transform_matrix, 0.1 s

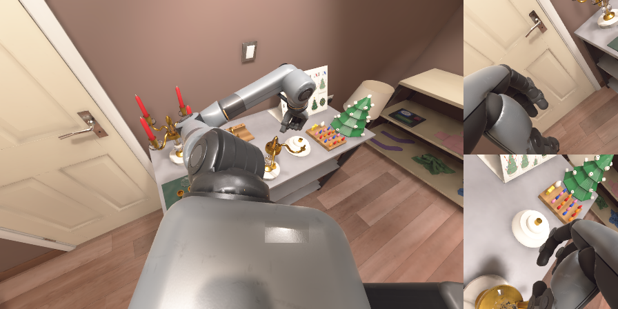R -119 -588 255, 19 15 -97, -71 -66 -24, 10, tips 17 28 108, 26 65 109, 6 44 75, -13 40 66. L 508 102 411, 2 -1 -100, -48 88 -2, 39, tips 17 -19 124, 26 -75 125, 6 -75 125, -13 -40 67. Base. Head -84 50. Camera 57 -77 689, 7 -64 -77, -99 -10 0
right matrix: 0.680 -0.709 0.186 -0.119 -0.733 -0.663 0.153 -0.588 0.015 -0.241 -0.970 0.255; gripper: 0.010; thumb: 0.017 0.028 0.108; index: 0.026 0.065 0.109; middle: 0.006 0.044 0.075; ring: -0.013 0.040 0.066
left matrix: -0.876 -0.482 0.017 0.508 -0.482 0.876 -0.008 0.102 -0.011 -0.016 -1.000 0.411; gripper: 0.039; thumb: 0.017 -0.019 0.124; index: 0.026 -0.075 0.125; middle: 0.006 -0.075 0.125; ring: -0.013 -0.040 0.067
base: 0.000 0.000 0.000
head: -1.466 0.873

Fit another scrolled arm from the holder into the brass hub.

right matrix: 0.581 -0.781 0.231 -0.091 -0.813 -0.570 0.116 -0.626 0.041 -0.256 -0.966 0.245; index: 0.025 0.065 0.109; ring: -0.013 0.041 0.066
left matrix: -0.876 -0.482 0.017 0.509 -0.482 0.876 -0.008 0.102 -0.011 -0.015 -1.000 0.410; ring: -0.013 -0.041 0.067
